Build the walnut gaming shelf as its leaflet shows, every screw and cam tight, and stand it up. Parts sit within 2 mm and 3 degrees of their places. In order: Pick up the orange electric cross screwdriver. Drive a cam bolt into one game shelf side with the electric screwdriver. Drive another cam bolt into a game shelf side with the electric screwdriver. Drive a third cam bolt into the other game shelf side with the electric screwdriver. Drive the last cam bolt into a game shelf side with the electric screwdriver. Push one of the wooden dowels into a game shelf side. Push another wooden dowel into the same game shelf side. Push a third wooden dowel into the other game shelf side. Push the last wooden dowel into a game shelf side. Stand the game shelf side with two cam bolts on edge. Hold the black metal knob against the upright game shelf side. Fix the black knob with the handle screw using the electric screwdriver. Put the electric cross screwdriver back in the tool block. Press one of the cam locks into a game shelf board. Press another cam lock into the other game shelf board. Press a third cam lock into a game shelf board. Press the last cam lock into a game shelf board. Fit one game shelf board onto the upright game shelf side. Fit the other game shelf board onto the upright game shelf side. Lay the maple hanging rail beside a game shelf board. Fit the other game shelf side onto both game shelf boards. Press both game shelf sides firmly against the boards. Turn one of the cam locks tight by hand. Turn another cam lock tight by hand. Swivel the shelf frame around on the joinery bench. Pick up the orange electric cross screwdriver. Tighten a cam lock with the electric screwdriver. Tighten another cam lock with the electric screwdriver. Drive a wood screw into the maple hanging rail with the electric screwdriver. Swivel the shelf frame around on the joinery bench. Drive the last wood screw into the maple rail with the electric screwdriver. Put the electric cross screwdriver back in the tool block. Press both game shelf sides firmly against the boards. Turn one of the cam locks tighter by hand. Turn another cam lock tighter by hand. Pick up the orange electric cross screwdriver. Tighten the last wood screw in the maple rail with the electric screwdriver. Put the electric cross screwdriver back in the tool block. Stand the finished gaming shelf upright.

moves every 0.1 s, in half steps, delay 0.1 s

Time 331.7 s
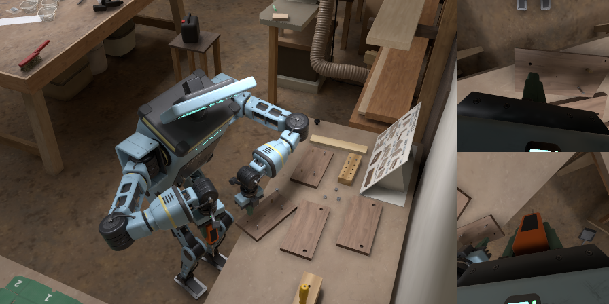C542 R469823503500600501418500443042e398783478 L504861555500600500582500557000e557793611

hold
hold
L524500512500500500522
L550498529
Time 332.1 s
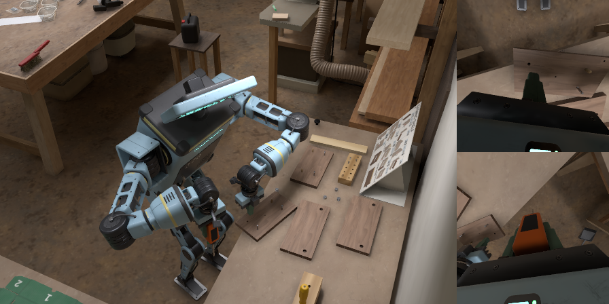C542 R469823503500600501418500443042e398783478 L505861556500600500582500557000e558793613

L580498545
L600498554
L609498560e540486603
L611496561e532484603
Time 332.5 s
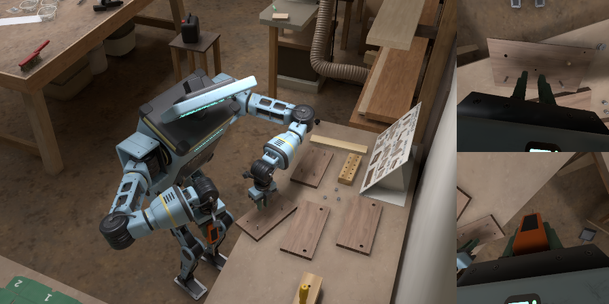C542 R469823503500600501418500443042e398783478 L524861566500600500582500557022e567792633

L609496560e523486598
L609498560
L611498559
L611498561
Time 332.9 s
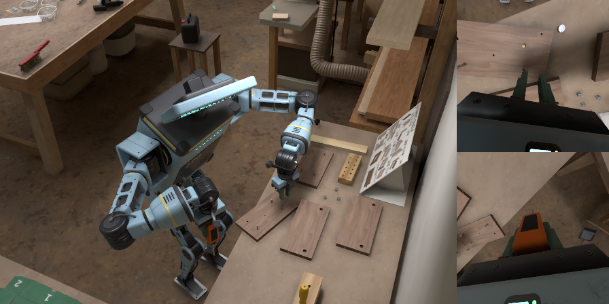C542 R469823503500600501418500443042e398783478 L548860579500600500582500557022e571790654

L611498561
L611498559e496492567
L611498559e494490558
L609496560e492496548
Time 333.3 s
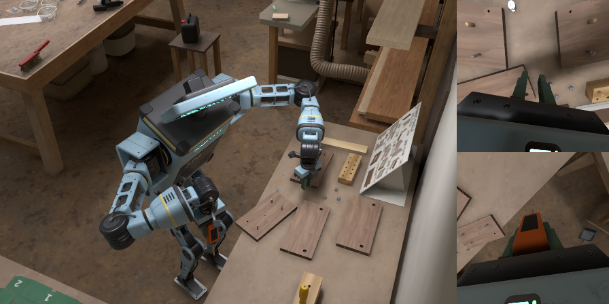C542 R469823503500600501418500443042e398783478 L573860592500600500582500557022e571789669

L609496560e493500537
L609498558e496500526
L607500558e498502516
L598496553e498502510
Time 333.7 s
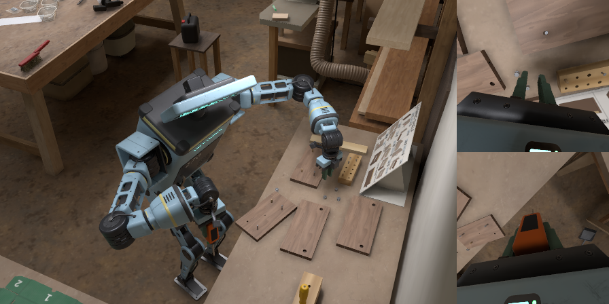C542 R469823503499600501418500443042e398783478 L597860605500600500582500557022e569789676

L572494541e500500502
L546498524
L520502509
L506500501
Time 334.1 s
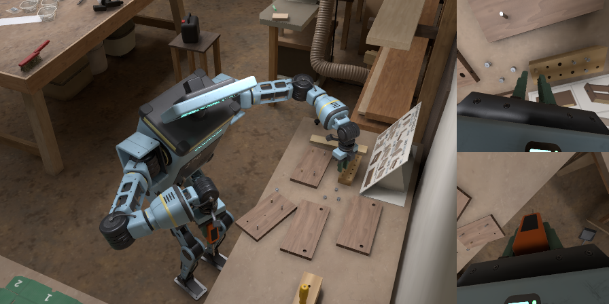C542 R469823503499600501418500443042e398783478 L611859612500600500582500557022e569789676

hold
hold
L500514500
L501530502
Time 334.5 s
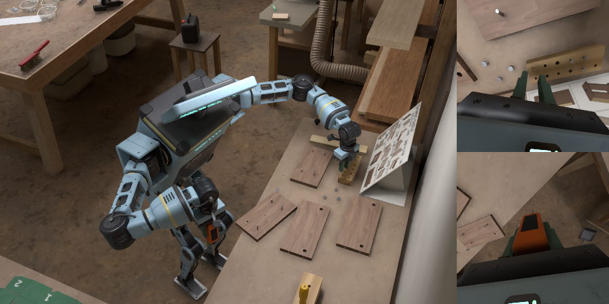C542 R469823503500600501418500443042e398783478 L612860612500600500582500557022e569790675

L501538502
L502536500
L500530500
L500518500
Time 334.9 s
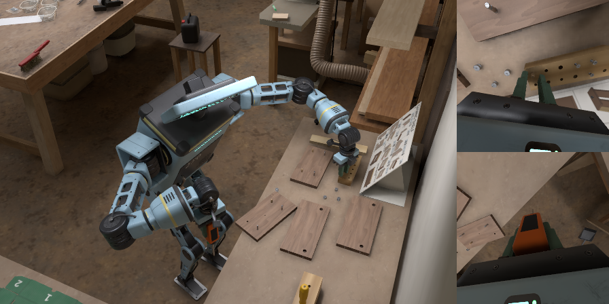C542 R469823503500600501418500443042e398783478 L612868612500600500582500557022e570793674

L500508500
L500502500
L500500500500500500478
L500500500
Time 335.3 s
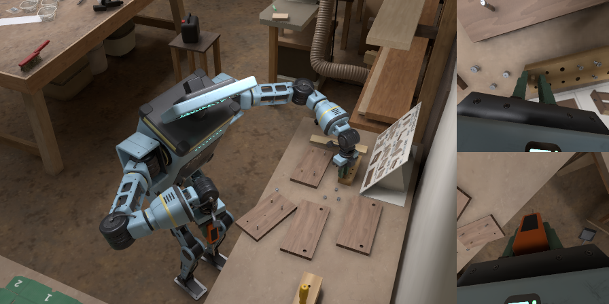C542 R469823503500600501418500443042e398783478 L612869612500600500582500557019e570794674

hold
hold
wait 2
L500490500
L500478500
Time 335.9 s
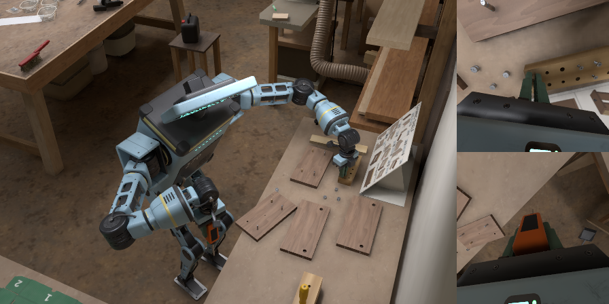C542 R469823503500600501418500443042e398783478 L612869612500600500582500557006e570793674

L500458500
L494446499
L470448486e497474512
L441462471e498476508
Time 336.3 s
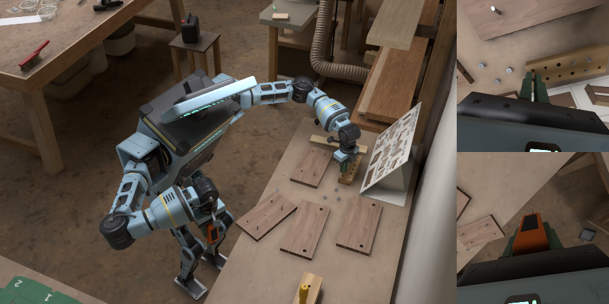C542 R469823503500600501418500443042e398783478 L612861612500600500582500557006e569791676

L415482454e500488500
L396500445e502498490
L389506441e505500481
L389506441e506500468
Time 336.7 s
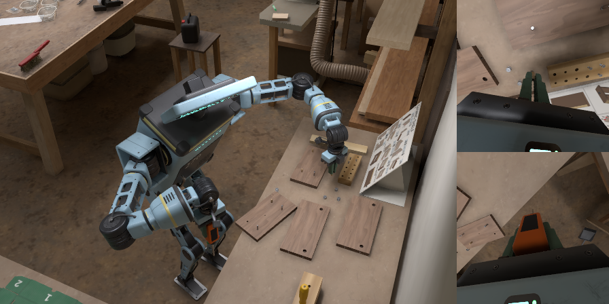C542 R469823503499600501418500443042e398783478 L594856603501600500582499557006e569788676

L389506441e506500458
L389504441e507500448
L388508443e507504440
L391506442e505504431
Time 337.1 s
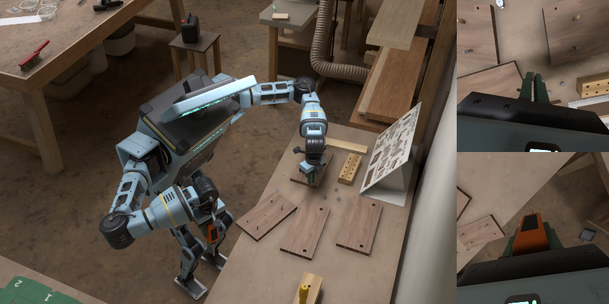C542 R469823503499600501418500443042e398783478 L566857589500600500582499557006e571788663

L389504439e501504420
L389506441e497506415
L389506441e490508407
L389506441e483508401
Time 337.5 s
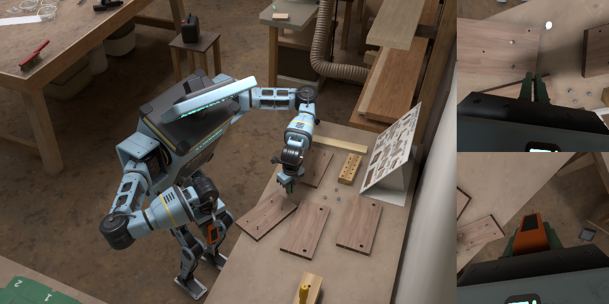C542 R469823503500600501418500443042e398783478 L542858576500600500582500557006e570789644

L389506441
L391506442500500500500
L391506442
L395508443e450510401
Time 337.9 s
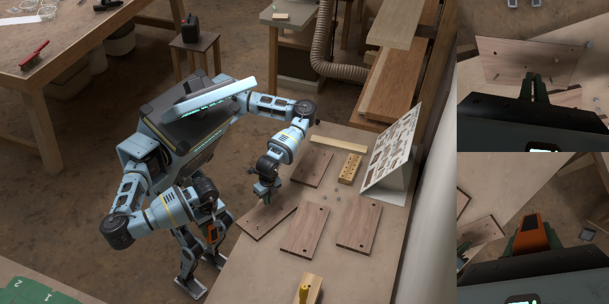C542 R469823503499600501418500443042e398783478 L520860565500600500582499557006e565791627

L420516455e457510425
L452522469
L479516485
hold
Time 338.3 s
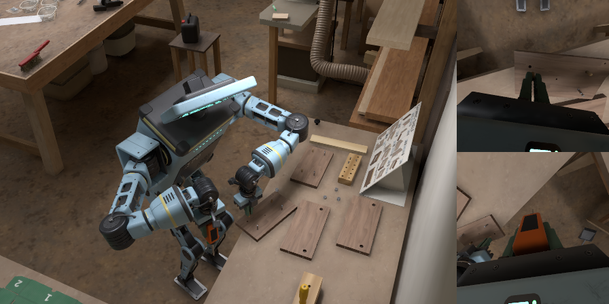C542 R469823503500600501418500443042e398783478 L502863555500600500582499557006e556794610

hold
hold
hold
L500508502
L500518502
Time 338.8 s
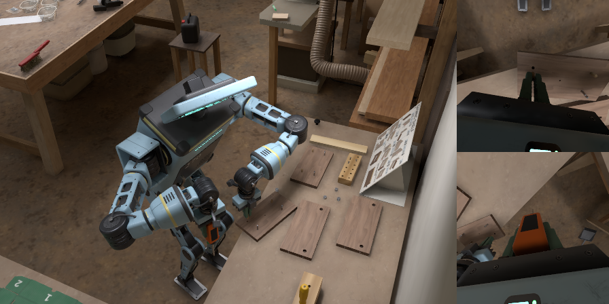C542 R469823503500600501418500443042e398783478 L502864555500600500582500557006e555795609

L500526502
L500528502
L500522500
L500514500
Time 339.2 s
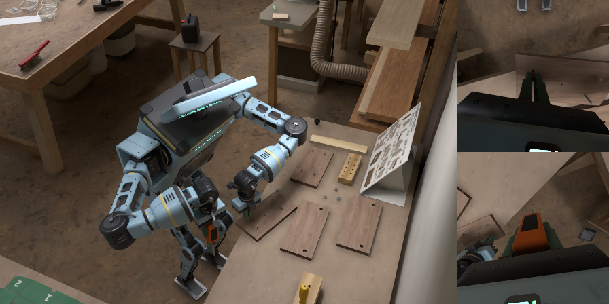C542 R469823503500600501418500443042e398783478 L501869555500600500582500557006e555798609

L500508500
L500508500
hold
hold
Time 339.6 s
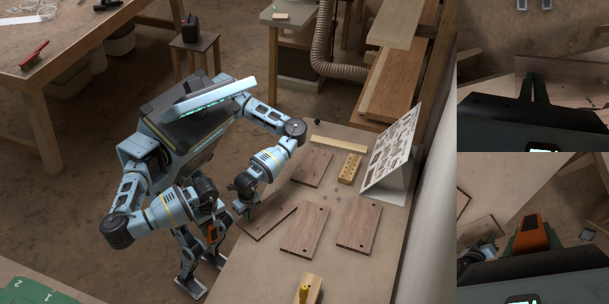C542 R469823503500600501418500443042e398783478 L501870555500600500582500557006e555799609

hold
L500500500
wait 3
L500498500500500500511
hold
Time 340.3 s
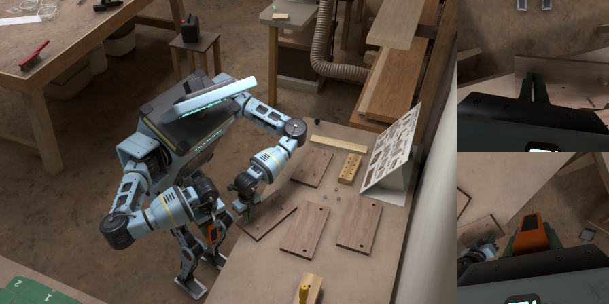C542 R469823503500600501418500443042e398783478 L501871555500600500582500557006e555799609

hold
L500500500
L500498500
L500490500
L500480502
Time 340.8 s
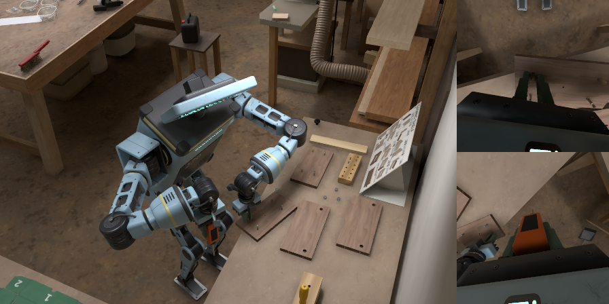C542 R469823503500600501418500443042e398783478 L501870555500600500582500557017e555799609

L500476502
L500480500
L500490500
hold
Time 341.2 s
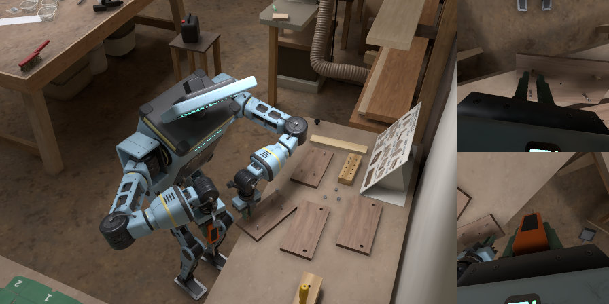C542 R469823503500600501418500443042e398783478 L501866555500600500582500557017e555796609

hold
L500500500500500500483
hold
hold
hold
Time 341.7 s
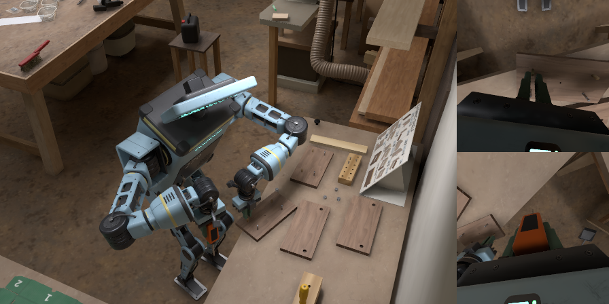C542 R469823503500600501418500443042e398783478 L501865555500600500582500557000e555796609

L500504500
L500512500
L500518502
L500518502
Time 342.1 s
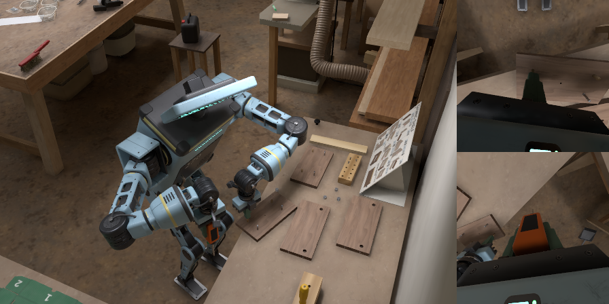C542 R469823503500600501418500443042e398783478 L501867555500600500582500557000e555798609

L500516500
L500524500
L502528500
L502530500
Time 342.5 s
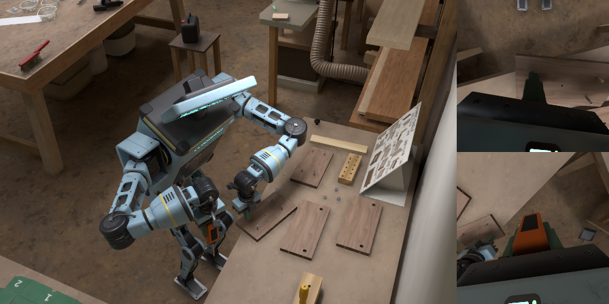C542 R469823503500600501418500443042e398783478 L501869555500600500582500557000e555799609

L502532500
L502534500
L502536500
hold
hold
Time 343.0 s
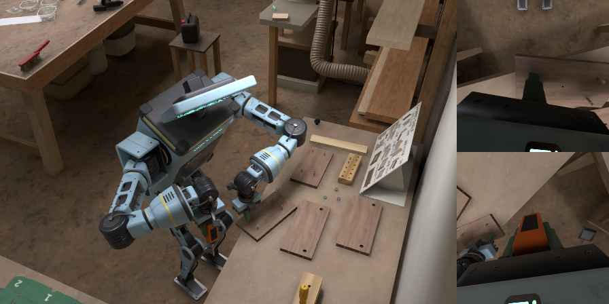C542 R469823504500600501418500443042e398783478 L501869555500600499582500557000e555799609

hold
L502528500
L503518503
L503496503e502490500
L504474501502498500522
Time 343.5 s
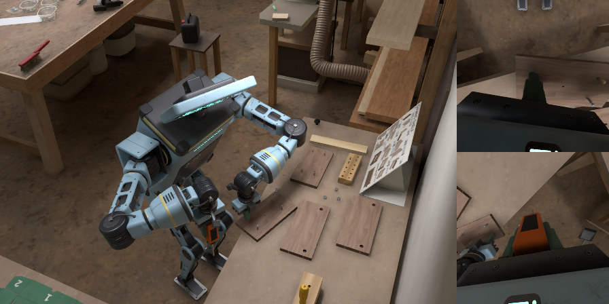C542 R469823503500600501418500443042e398783478 L501869555500600500582500557000e555798609

L508460494506490510500
L515466489515478522500
L528486480522468534500
L533502473529460542500
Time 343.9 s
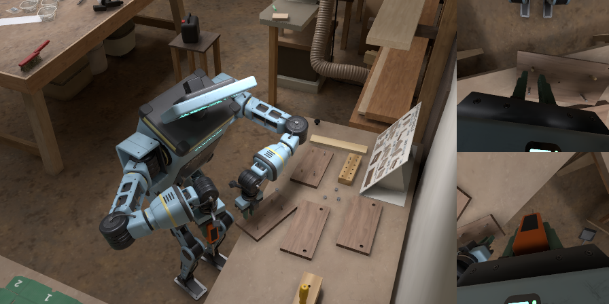C542 R469822503500600501418500443042e398783478 L503863554492600506577503564022e556797610

L536508472532458545500
L534508471532458545500
L534508471531460543500
L532506471528462538500
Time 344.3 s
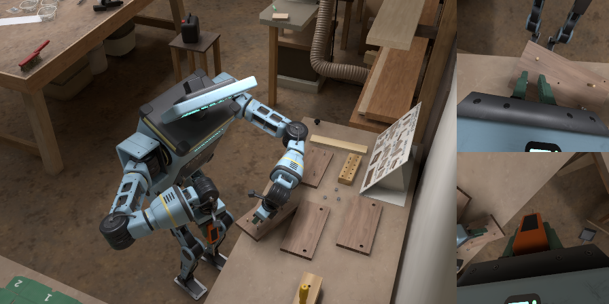C542 R469823503500600501418500443042e398783478 L511864548456588520552506585022e555806611

L524504477520472528500
L516502485512482517500
hold
L502502499501496502500
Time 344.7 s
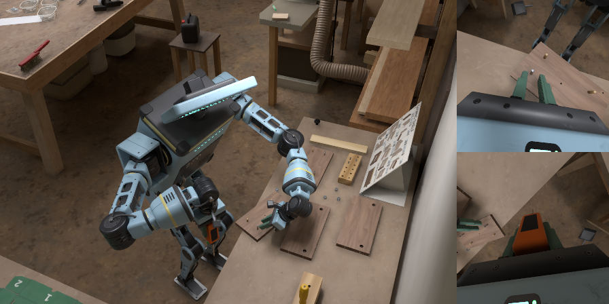C542 R469823503500600501418500443042e398783478 L516865543434572522531500595022e550812607

hold
hold
hold
L491510504
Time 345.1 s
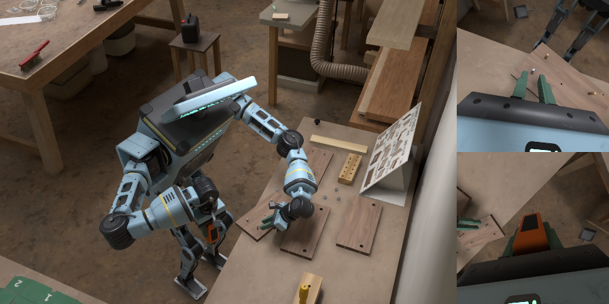C542 R469823503500600501418500443042e398783478 L516865543432571521530500596022e550812607

L482520506e501504504
L478526507
L480524507
L482518506
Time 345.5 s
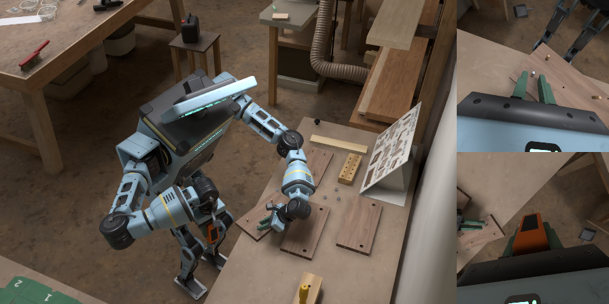C542 R469823503500600501418500443042e398783478 L513868544433571521530500595022e550813608

L489510503
L496506501
hold
hold
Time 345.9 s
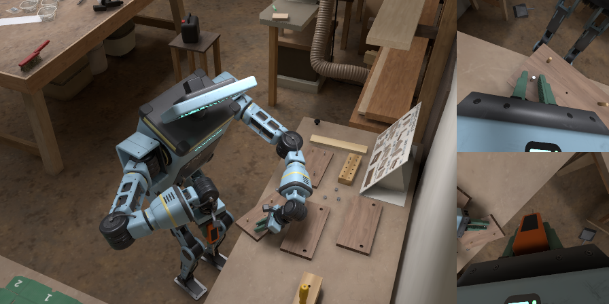C542 R469823503500600501418500443042e398783478 L510871545433571521530500595022e550815609

L500500502500500500478
hold
hold
L500500500
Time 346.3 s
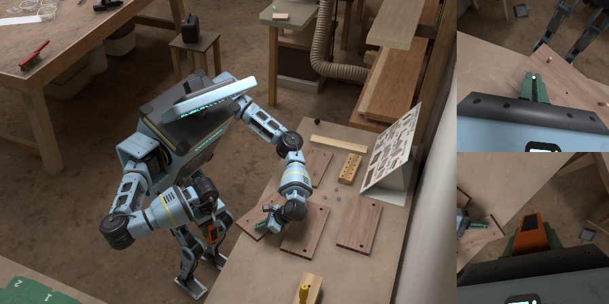C542 R469823503500600501418500443042e398783478 L510871545433571521530500596005e550815609

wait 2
L505500495500494500500
L511500488500488500500
L519500482498480500500
L526498478498476500500
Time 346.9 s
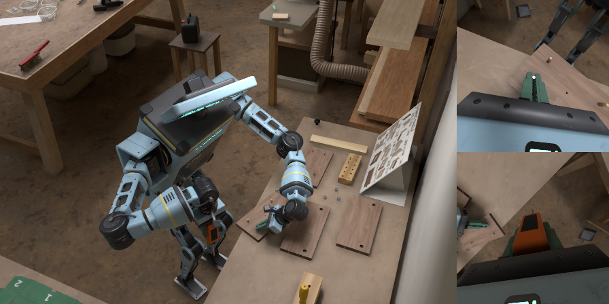C542 R469823503500600501418500443042e398783478 L512871543431571517524500597005e551816610

L529498476500472500500
L529498476500470500500
L528498480500472500500
L527498482500476500500
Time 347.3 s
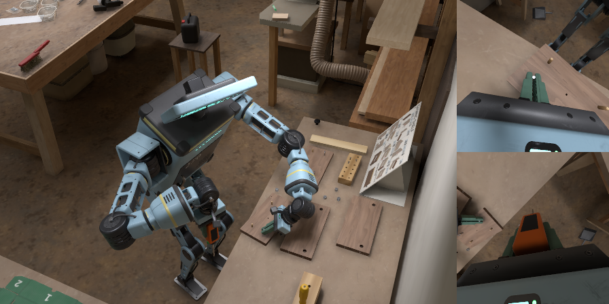C542 R469823503500600501418500443042e398783478 L518871538430571502503500600005e553816613

L520498486498482500500
L512498493500490500500
L505498497500496500500
hold
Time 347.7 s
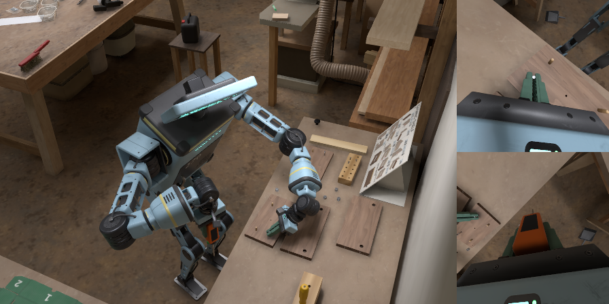C542 R469823503500600501418500443042e398783478 L522871536430571495492500600005e553816614

hold
L500494500497500497500
L502490499494500490500
L504484499488500481500e522474520
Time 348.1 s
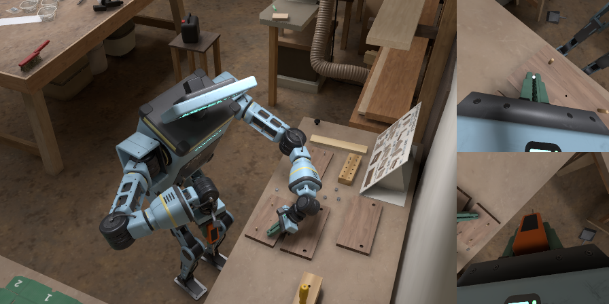C542 R469823503500600501418500443042e398783478 L522871535431572494492501600004e554816615

L504478499484500473500e529464526
L504472499481500468500
L502470499480500464500
L500470500476502463500
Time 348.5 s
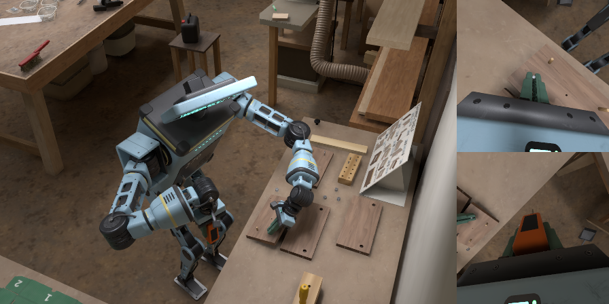C542 R469823503500600501418500443042e398783478 L523866535448584483492515599005e561807621

L498472501476502463500
L497474503476500463500
L495476503476502463500
L493480502477502461500
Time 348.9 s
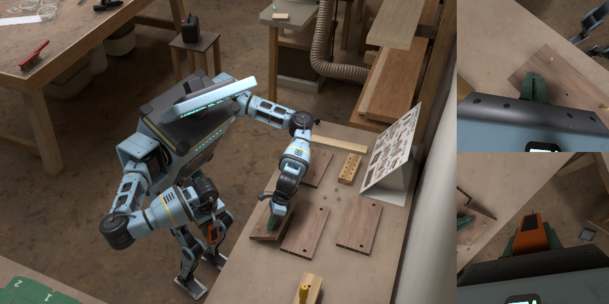C542 R469823503500600501418500443042e398783478 L523860535470591470498531595005e564800624

L491482504477500461500e504466501
L490486508479500462500e501472496
L488490507479500462500e496486491
L485492509479502462500e493498486
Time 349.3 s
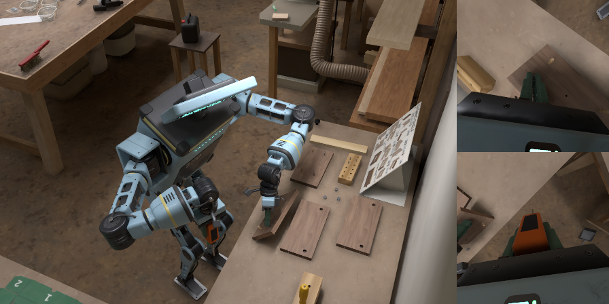C542 R469823503500600501418500443042e398783478 L520856537500588453511546588005e564793624

L481496512479500462500e489506477
L476500515479500462500e485514469
L471504516479502462500e479520462
L471508516481502462500e475534461
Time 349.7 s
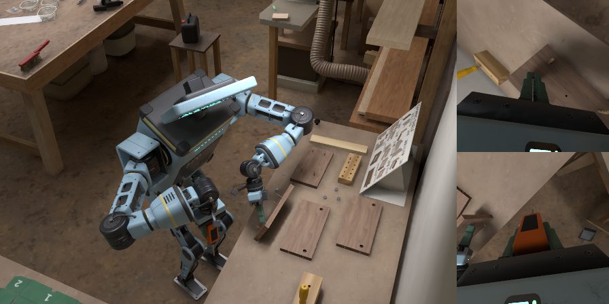C542 R469823503499600501418500443042e398783478 L516855539521577440524555580005e562794620

L472510514482502465500e471558466
L477510511486502474500e476560480
L485510509492500484500e483542487
L493506502498500493500e491520494
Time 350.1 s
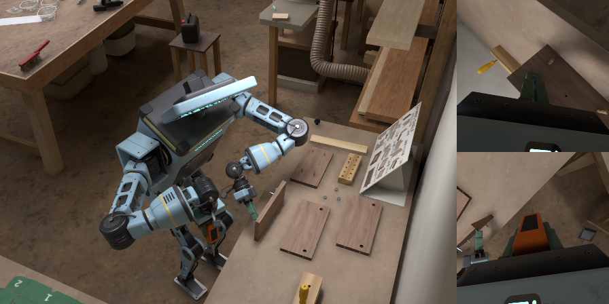C542 R469823503500600501418500443042e398783478 L510855543540558429540559570005e556805613

hold
hold
hold
hold
L500504500502500500515
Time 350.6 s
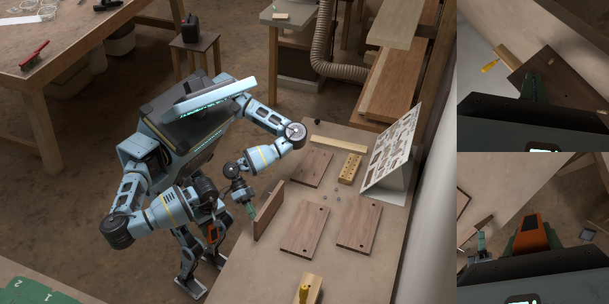C542 R469823503500600501418500443042e398783478 L509855543541557428541559570004e556806613

hold
hold
hold
hold
hold
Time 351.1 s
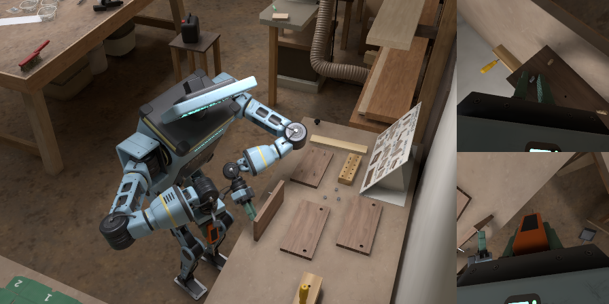C542 R469823503500600501418500443042e398783478 L509856543540557429541558570019e556806613

L496492507
L489484518
L484476531
L479480542504498499500e499494496
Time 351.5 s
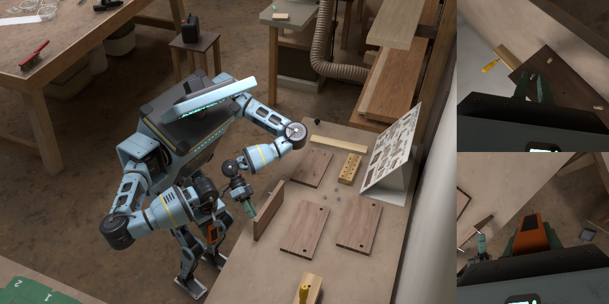C542 R469823503500600501418500443042e398783478 L507853547540557429541558570019e556806613

L484516566528496505500e498502500
L489554586551492511500e502516509
L500568599565492512500e507522520
L514564602569496511536e515514532
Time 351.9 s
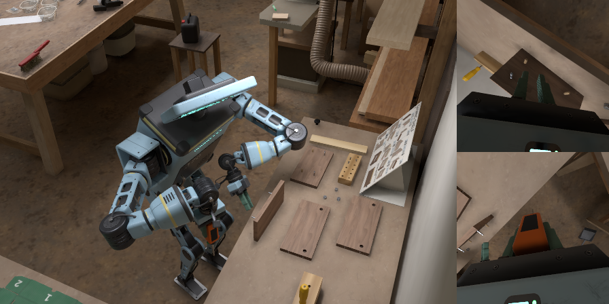C542 R469823503500600501418500443042e398783478 L505861564539579453535534587019e557808615

L538554602569504511500e532496553
L562538600567512511500e544474573
L574522601565518514500e549464593
L578512602559522519500e544460604
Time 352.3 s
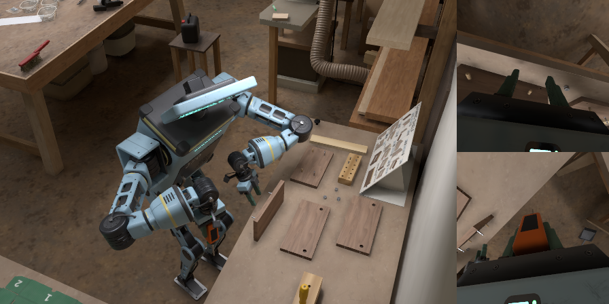C542 R469822503500600501418500443042e398783478 L517870586530595495542491590055e565804630

L578506602550524523500e536462612
L578498602540524522500e526464620
L578494600532522520500e515468621
L581492596525522516500e502470616
